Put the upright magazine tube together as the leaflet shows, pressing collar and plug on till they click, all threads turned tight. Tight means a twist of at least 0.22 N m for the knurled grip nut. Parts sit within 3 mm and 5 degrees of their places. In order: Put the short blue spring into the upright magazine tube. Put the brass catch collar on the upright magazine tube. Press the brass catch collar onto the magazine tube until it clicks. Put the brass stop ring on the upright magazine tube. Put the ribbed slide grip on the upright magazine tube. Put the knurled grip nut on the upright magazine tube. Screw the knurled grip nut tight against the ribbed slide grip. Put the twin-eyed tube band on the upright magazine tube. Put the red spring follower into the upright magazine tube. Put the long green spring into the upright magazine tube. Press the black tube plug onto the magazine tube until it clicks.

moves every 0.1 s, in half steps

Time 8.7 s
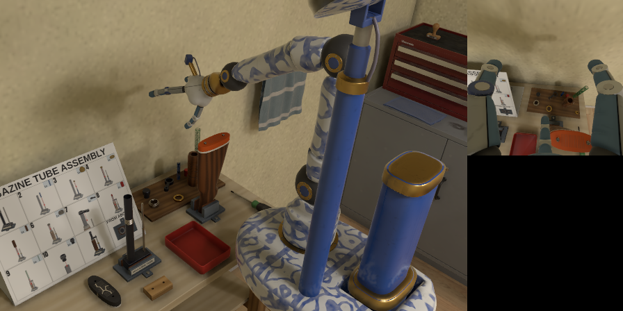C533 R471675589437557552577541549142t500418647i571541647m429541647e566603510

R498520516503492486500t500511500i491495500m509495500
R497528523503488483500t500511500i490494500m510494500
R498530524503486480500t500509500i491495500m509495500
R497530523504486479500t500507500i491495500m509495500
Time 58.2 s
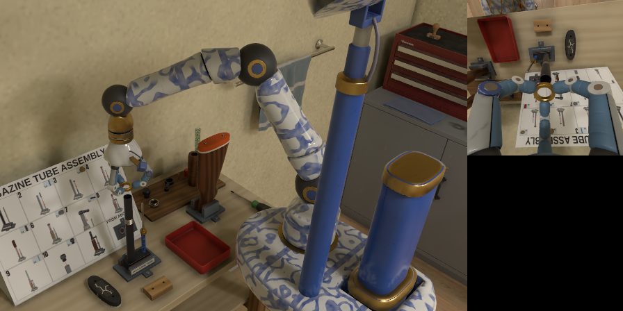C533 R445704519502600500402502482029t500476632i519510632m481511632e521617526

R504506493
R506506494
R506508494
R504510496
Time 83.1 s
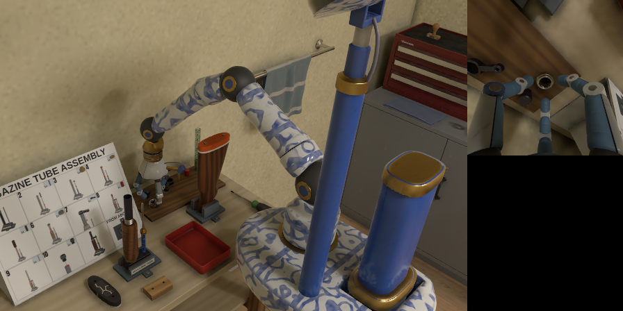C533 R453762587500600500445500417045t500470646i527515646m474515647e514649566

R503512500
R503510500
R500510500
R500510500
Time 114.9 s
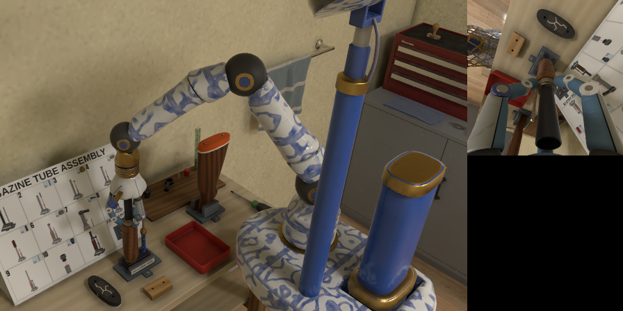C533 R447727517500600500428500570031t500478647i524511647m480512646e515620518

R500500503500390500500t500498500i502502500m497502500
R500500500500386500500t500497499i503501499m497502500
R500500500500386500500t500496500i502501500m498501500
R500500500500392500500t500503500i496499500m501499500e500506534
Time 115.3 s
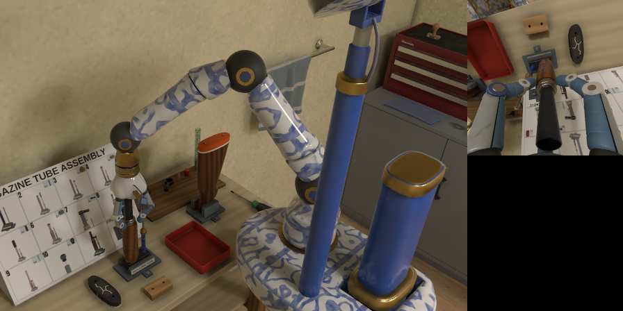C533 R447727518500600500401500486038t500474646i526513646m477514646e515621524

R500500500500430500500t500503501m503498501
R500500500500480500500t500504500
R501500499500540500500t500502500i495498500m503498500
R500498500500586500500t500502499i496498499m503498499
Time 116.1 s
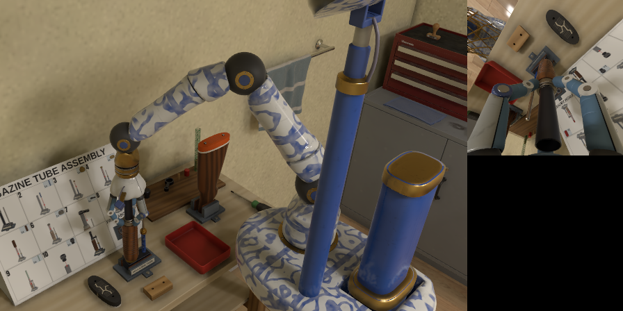C533 R447728517500600500422500562027t500481646i522510646m482512646e515620520

R500498503500568500500t500516492i477490487m520487488
Ri477491488m519488489
R500498503500504500500
Ri477491488
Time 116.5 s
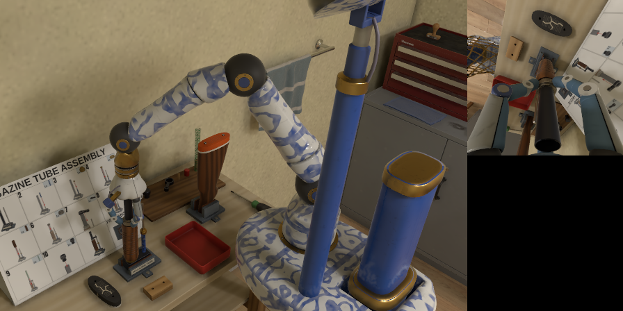C533 R447728517500600500437501577027t500480646i521510646m482512646e515620518

Rt500512494i482493491m515490492
R501498504501500501500t500504499i494497498m505497498
R501498504501494501500t500499500i501500500m499500500
R501498504500456500500t500499500i501501500m499501500
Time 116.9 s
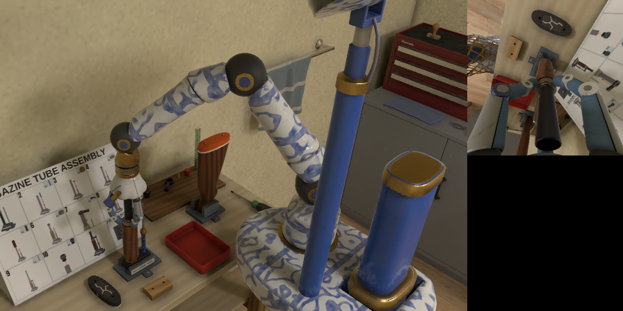C533 R447727517500600500433500575030t500478646i523510647m481512646e515620518

R500498503500412500500t500499500i501501500m499501500
R500500500500390500500t500499500i501501500m498502500
R501500499501386499500t500497499i503501499m497502500
R501500499500386500500m497502500
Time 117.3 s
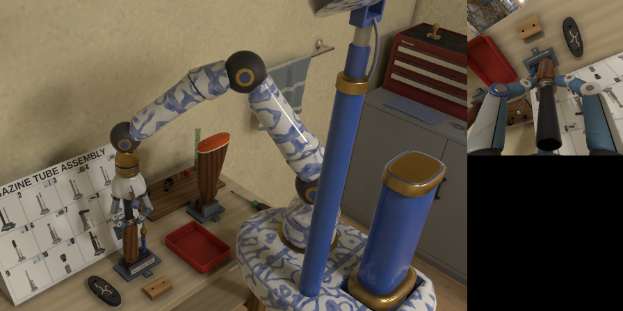C533 R447727517500600500400500506035t500476646i525512646m479514646e515621523

R500500500500392500500t500503500i496500500m501498500
R500500500500430500500t500503501m503497501
R500498500500480500500t500503501
R500498500500540500500t500502500i495498500m499500500
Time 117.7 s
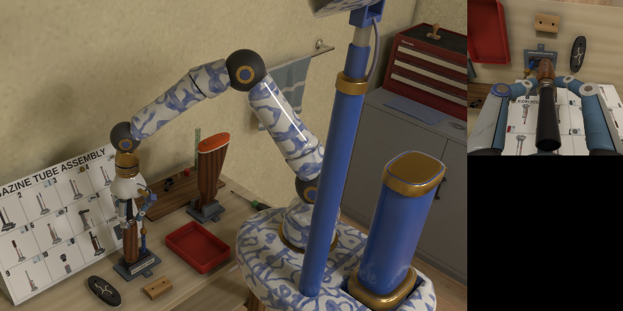C533 R447727517500600500405500470031t500478647i522512647m479512647e515621527

R500500500500586500500t500503499i496498499m504497498
R500500500500608500500t500508496i489494495m511493494
R501500501500614500500t500513494i482491491m518489491
R501498501500616500500t500516492i478490488m521488489
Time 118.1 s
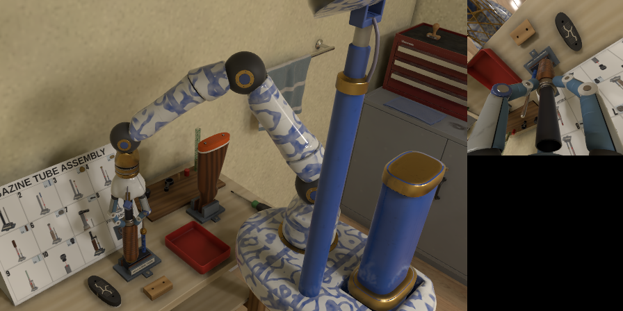C533 R447728517500600500411500545028t500480646i522509647m481511646e515620521

R501498501500608500500t500512494i482493491m516491492
R500498503500570500500t500504499i493498498m505497498
R500498503500522500500t500499500i500501500m498501500
R500498503500460500500t500498500i501502500
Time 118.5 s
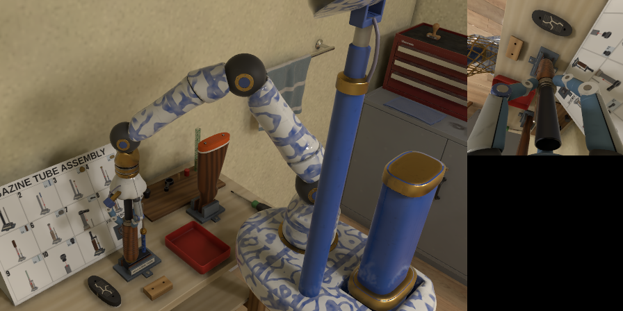C533 R447727517500600500434500575031t500478646i524510647m480511646e515620518

R501498501500412500500t500498500i501502500m497502500
R501500501500390500500t500498500i502501500
R500500500500386500500t500497500i503502500m497502500
R500500500500386500500
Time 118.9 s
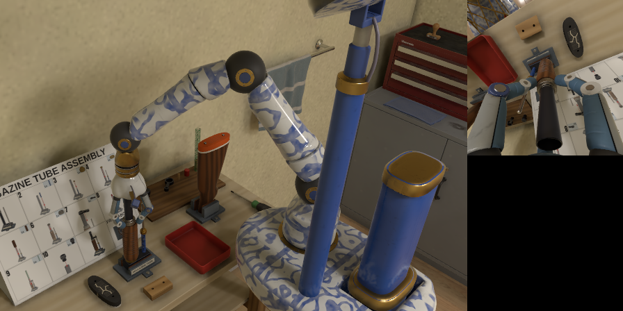C533 R447727517500600500400500506037t500475646i526512647m478513646e515621523

R500500500500394500500t500502501i495500500m502499501
R500500500500430500500t500504501m503498501
R500500500500480500500t500504500
R501500499500540500500t500501499
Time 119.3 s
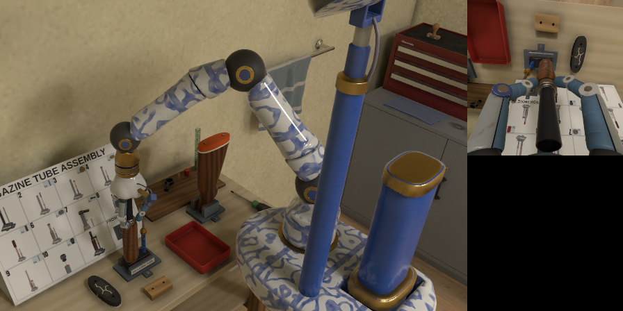C533 R447727518500600500405500470031t500479647i522512647m479512647e515621526

R501498499500586500500t500505498i493496497m507496497
R500498500500610500500t500510496i486493494m513492494
R499498501500614500500t500515493i479490489m520488489
R499498501500614500500t500515493i477490488m521487488
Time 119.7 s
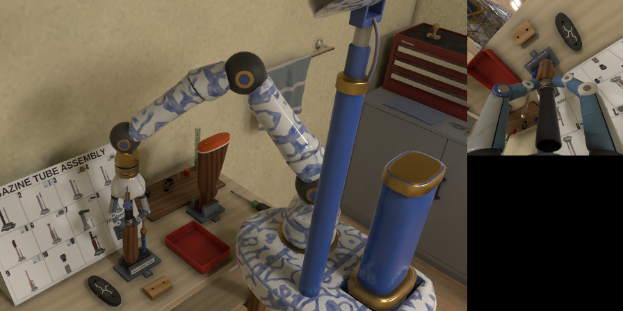C533 R447728517501600500411501545027t500481646i522509646m481512646e515620521

R500498503500608500500t500511495i483493492m515491492
R500498503501570501500t500504499i494499498m505497498
R500498503501522501500t500499500i500502500m499500500
R501498504500460500500t500499500i501502500m498501500
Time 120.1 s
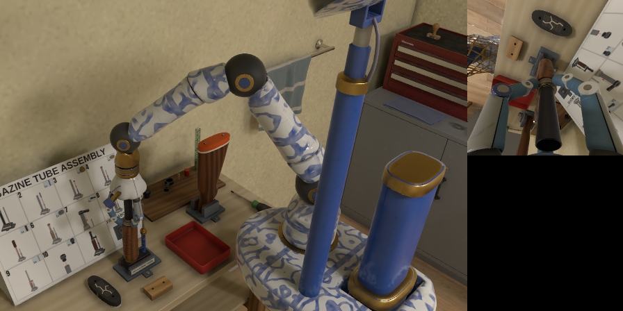C533 R447727517500600500434500575030t500479646i524509647m481512647e515620517

R500498503500412500500t500498499i501503500m497501500
R500500503500390500500t500498500i501502500m497502500
R501500501500386500500t500495500i503503500m496502500
R500500500500384500500t500495500i502503500
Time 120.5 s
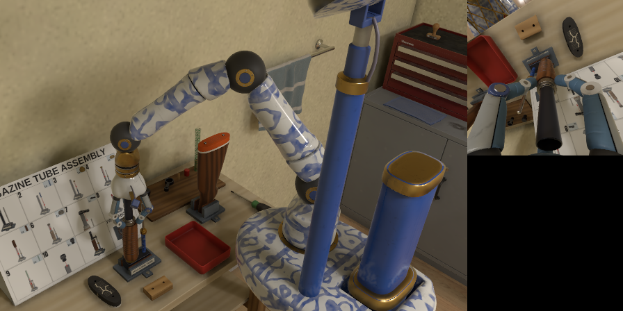C533 R447727518500600500400500506038t500475646i526512647m477514646e515620523

R500500500500392500500t500502500i496500500m502498500e500506534
R500500500500432500500i494499500m504497500
R500500500500480500500
R501500499500540500500t500503500i495498500m504498500
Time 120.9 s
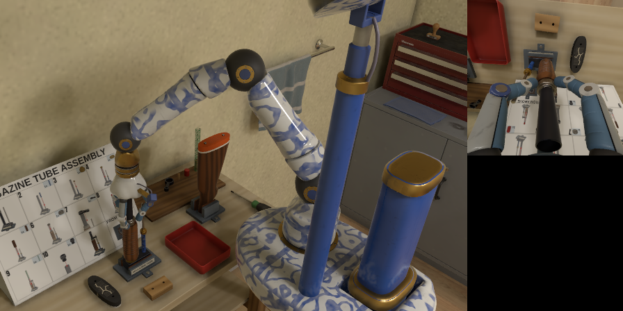C533 R447727517500600500405500470032t500478646i522512647m479512647e515621527

R500500500500586500500t500502499i495498498m504498498
R500498500500610500500t500508497i487493494m513493494
R501498501500614500500t500515493i478488488m521487488
R501498501500614500500t500519490i473487484m524485484
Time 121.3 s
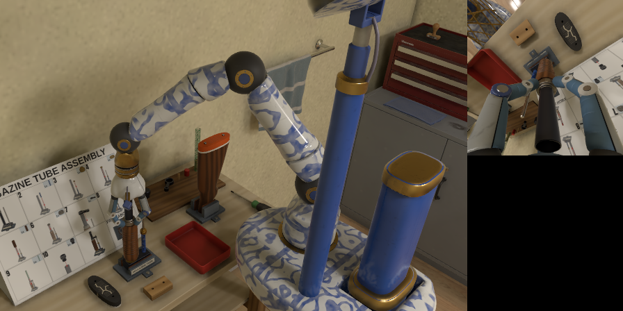C533 R447728517500600500411500545027t500480646i522510646m482512646e515620522

R501498501500608500500t500514493i479490489m518488489
R501498501500570500500t500504498i492497497m505496497
R501496501500522500500t500499500i500501500m498500500
R501496501500460500500t500498500i501502500m497501500
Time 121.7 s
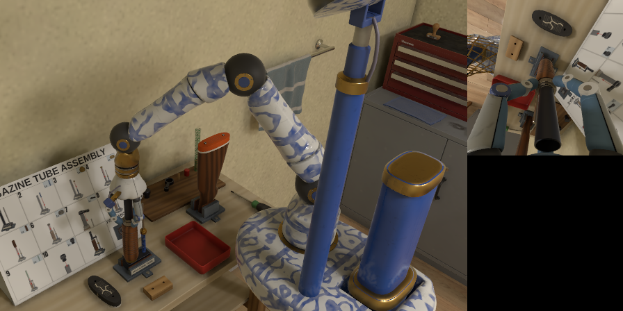C533 R447728517500600500433500575030t500478646i523510647m481513646e515620518

R501498501500414500500t500498500i501502500m497501500
R501500501500390500500t500498500i501501500m497502501
R500500500500386500500t500497500i502501500m497502501
R500500500500386500500
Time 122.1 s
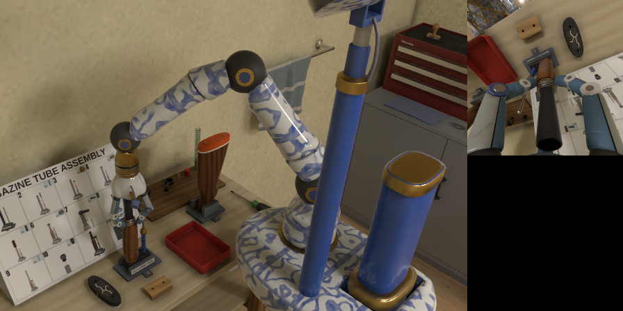C533 R447727517500600500400500506036t500475646i525513647m478514646e515621523

R500500500500392500500t500501501i496499500m501498501
R500500500500430500500t500503501i494498500m503497500
R500498500500480500500m504496500
R501498499500540500500t500501500i496499499m503498499
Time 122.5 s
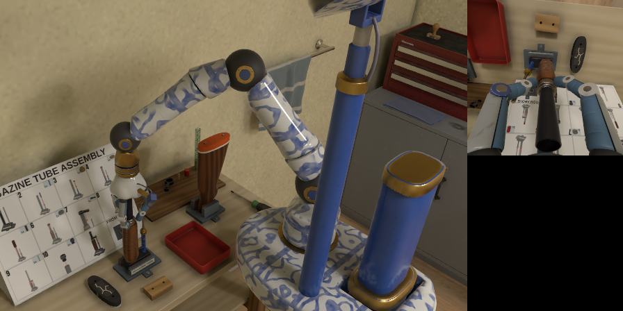C533 R447727517500600500405500470032t500478647i522512648m479512647e515621527

R500500500500586500500t500507497i488494495m511494495
R500500500500610500500t500514493i480489489m519488489
R501498501500616500500t500516492i476487486m523485486
R501498501500616500500t500516492i474488485m523485486
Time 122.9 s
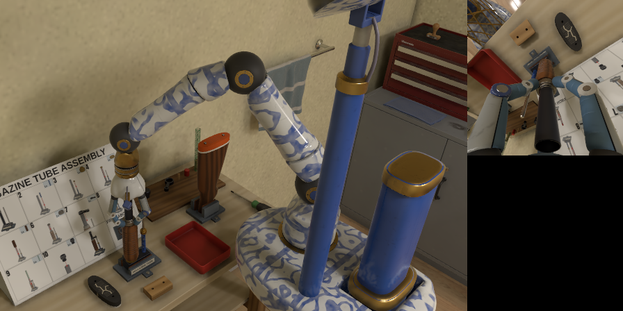C533 R447728517500600500411500546027t500480645i521509646m482512646e515620521

R501498501500608500500t500517491i473488484m523485485
R501498501500568500500
R501498501500526500500
Ri472489484
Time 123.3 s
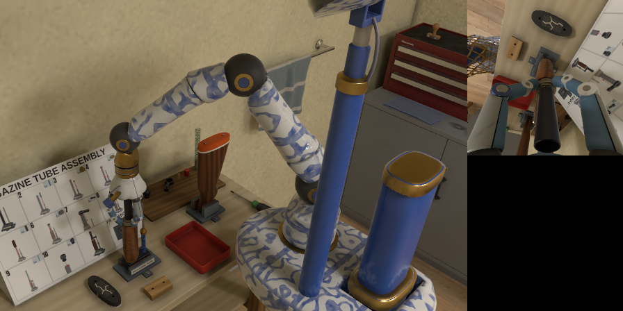C533 R447728517500600500436501577027t500480645i521509646m483512646e515620518

hold
Rt500513494i478491489m517488490
R503496503500502500500t500505498i492497497m506496497
R503498503500496500500t500499500i501500500m500501500
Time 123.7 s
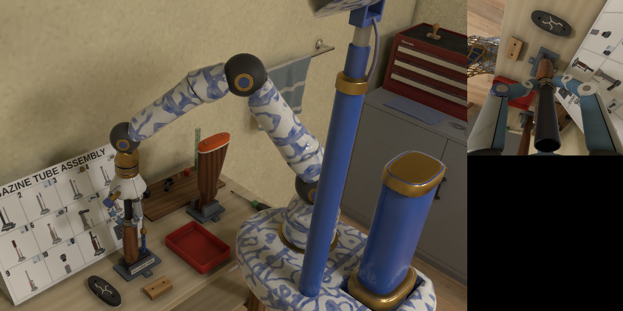C533 R447728517500600499437500578028t500479646i522509647m482512646e515620518

R503498503500456500500t500499500m499501500
R501498501500412500500t500498500i501501500m498501500
R500498500500390500500t500498500i501500500m498501500
R500500500500386500500t500497500i502500499m497502500
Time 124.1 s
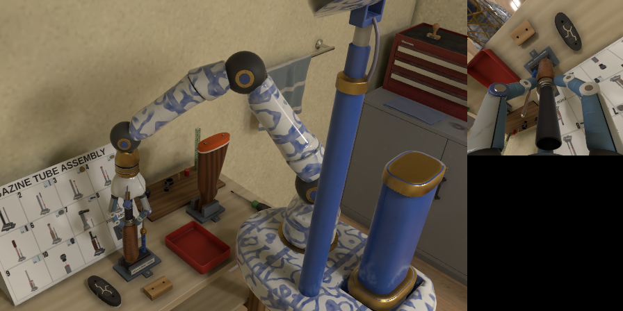C533 R447727517500600500404500526033t500477646i524511647m480513646e515620521

R500500500500386500500m498501500
R500500500500392500500t500501501i495500500m501498501
R500500500500430500500t500503501i495500500m502497501
R500500500500480500500i495500500m503497500
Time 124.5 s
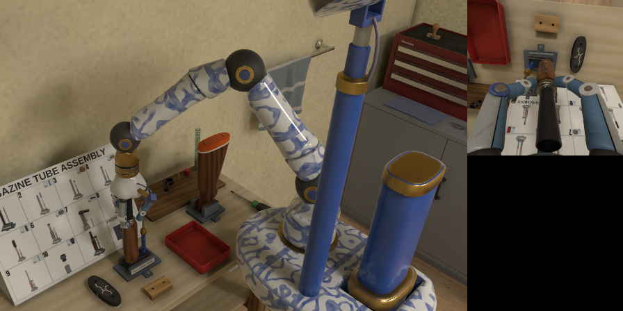C533 R447727517500600500406500466032t500477647i522512647m479512647e515621526

R500500500500540500500t500501499m502498499
R500498500500586500500t500507497i489495495m511494495
R501498501500610500500t500514493i480489489m519488489
R501498501500614500500t500519491i473486484m526484484
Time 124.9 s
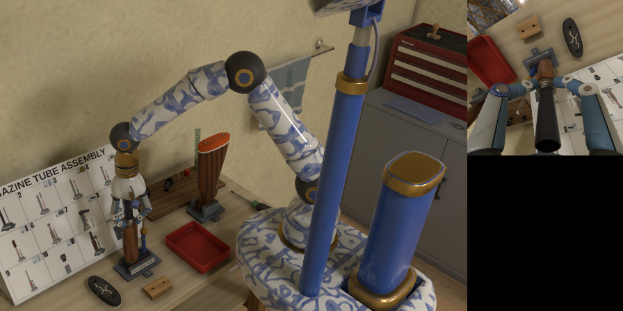C533 R447728517500600500401500516028t500480645i521511646m481512646e515621523

R501498501500616500500t500518491
R501498501500608500500t500513494i479490490m518488490
R501498501500570500500t500505498i492497497m506496497
R501498501500522500500t500499500i500501500m499500500
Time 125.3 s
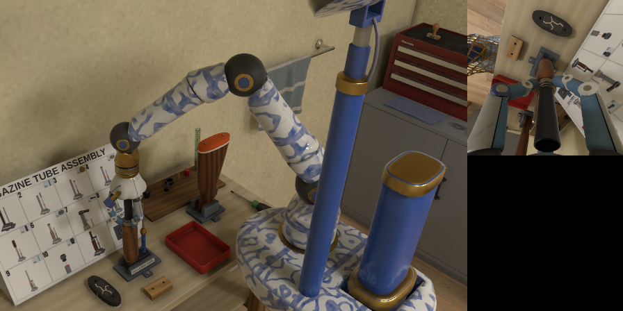C533 R447728517500600499436501577028t500479646i522509646m482512646e515620518

R501498501501460501500t500499500i501502500m498501500
R501498501501412501500t500499500i501502500m498501500
R501498501501390499500t500498500i501501500m498502500
R500500500501386499500t500497499i502500499m497502500
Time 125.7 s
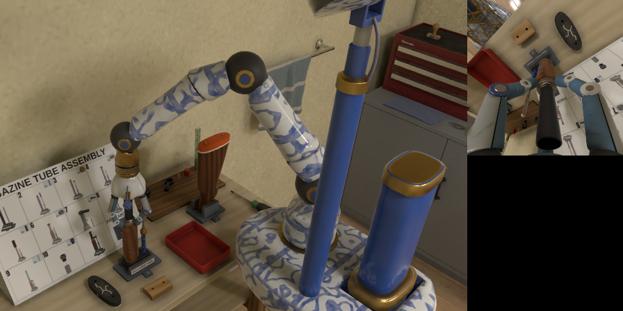C533 R447727518500600500404500527034t500477646i524512647m480514646e515620521

R500500500500386500500e500506537
R500500500500392500500t500501501i497500500m501498501
R501500501500430500500m502497501
R500500500500480500500
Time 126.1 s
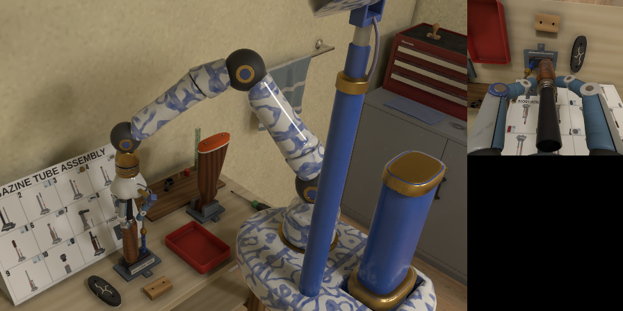C533 R447727518500600500406500466033t500477646i523513646m479513647e515621527

R501500499500540500500t500503500i496499500m503497500
R500500500500586500500t500504498i494497498m507496497
R500498500500610500500t500511495i485492493m516490492
R500498500500616500500t500517491i476488486m524485485
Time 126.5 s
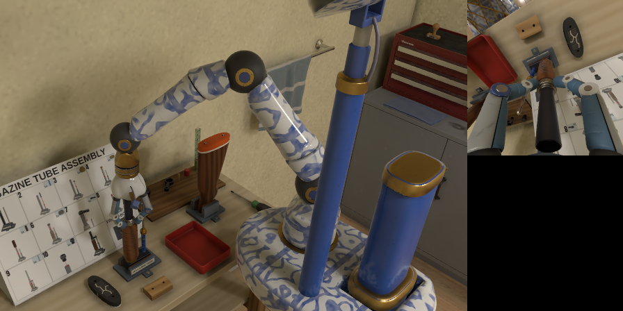C533 R447728517500600500404500526028t500480645i522510646m481511646e515621523

R501498501500614500500t500518491i473487485m525485484
R501496501500606500500
R501496501500568500500i473488485
R500496503500528500500i473489485m524487485
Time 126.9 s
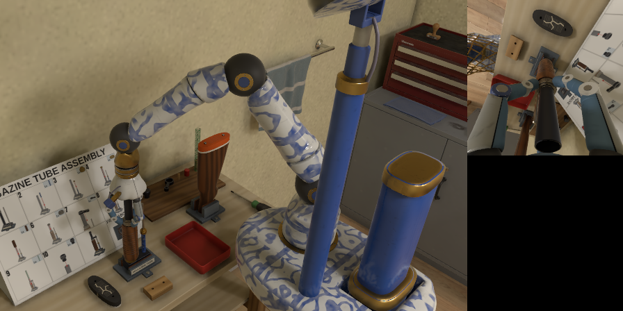C533 R447728517500600500436500577027t500480645i522510646m482510646e515620518

hold
hold
R500496503500500500500t500513494i479492490m519490490
R500498503500494500500t500505498i492497497m507496497
R500498503500456500500t500499500i501500500m499500500
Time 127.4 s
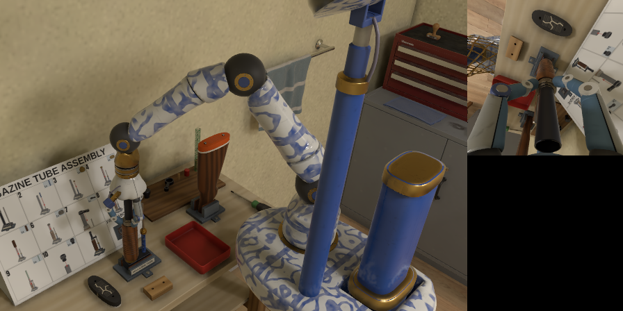C533 R447728517500600500434500575028t500479645i522510646m481510646e515620518

R500498503500412500500t500499500i501501500m499501500
R501498501500388500500t500499500i502501500m499502500
R501498501500384500500t500498500i502501500m499502500
R501500499500386500500t500497500i502501500m498502500
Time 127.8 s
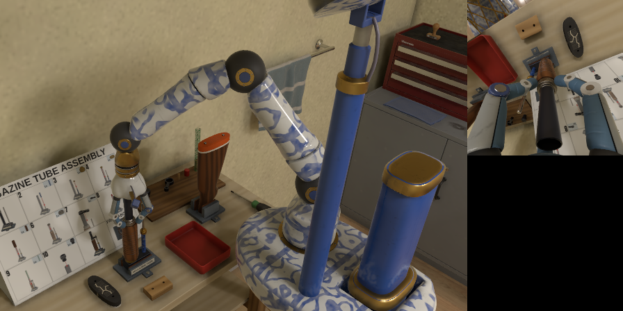C533 R447727518500600500401500516033t500477646i525511646m479512647e515621523

R500500500500394500500t500501501i497501500m502499500
R500500500500430500500t500503501i495500500m503498500
R500498500500480500500
R501500499500540500500t500499500i499501500m501500500
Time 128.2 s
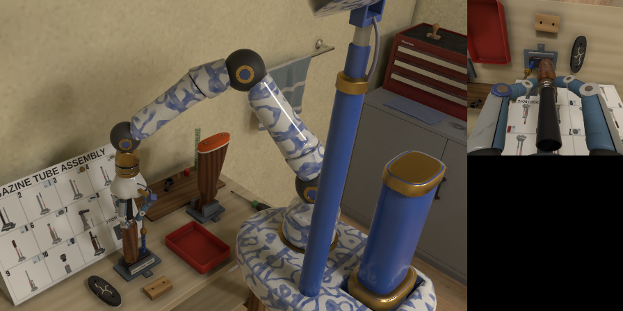C533 R447727518500600500405500470031t500479647i522512647m479511647e515621527

R501500499500586500500t500507497i490495496m511495495
R500500500500608500500t500515493i480490490m521488489
R500498500500614500500t500520490i474486485m527484483
R501498501500614500500
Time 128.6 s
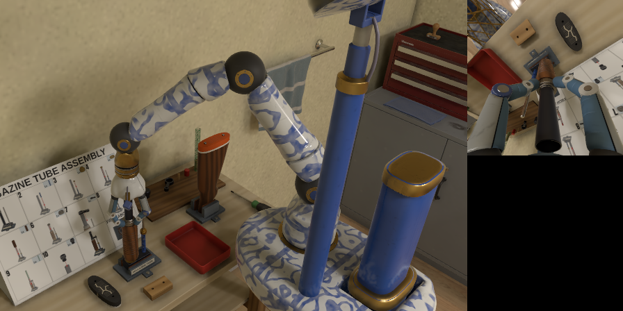C533 R447728517500600500411500545027t500481645i522510646m482512646e515620522

R501498501500608500500m524484484
R501498501500570500500t500518491i474489486m523484485
Rt500517491i474490486m522484485
R500498503t500515493i477492489m519485488
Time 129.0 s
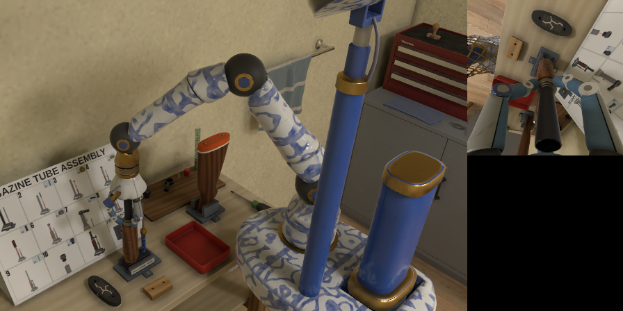C533 R447728517500600500437500577027t500481646i522510646m483512646e515620518

Rt500516492i475491487m520485487
Rt500517491i474491486m522485486
Ri476490488m521486487
R500498503500500500500t500508497i488495495m511493495
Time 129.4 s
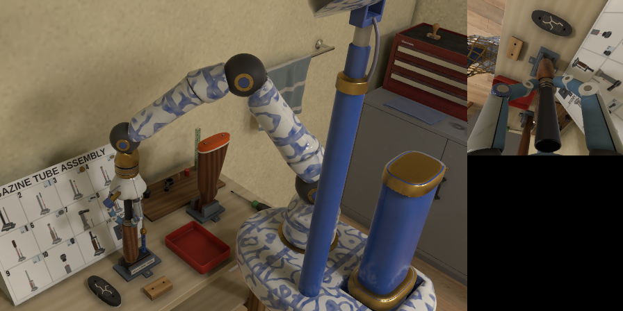C533 R447728517500600500437500577027t500480646i522510646m482511646e515620518

R500498503500502500500t500499500i500499500m501500500
R500498503500474500500i501501500m499500500
R501498501500428500500t500499500i501501500m499501500
R501498501500396500500t500499500i501501500m498501500
